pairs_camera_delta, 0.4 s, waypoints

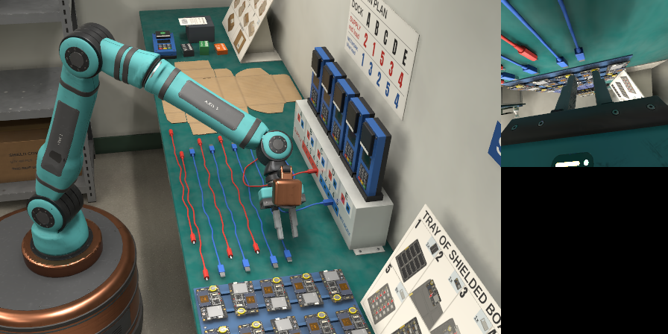R 94 169 1574, 14 97 -21, 98 -10 20, 27. Base. Camera 1098, 3 -82 -57

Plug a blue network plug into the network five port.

position x=-1 y=+43 z=+18 rotation rx=+0.0 ry=+2.5 rz=+1.8
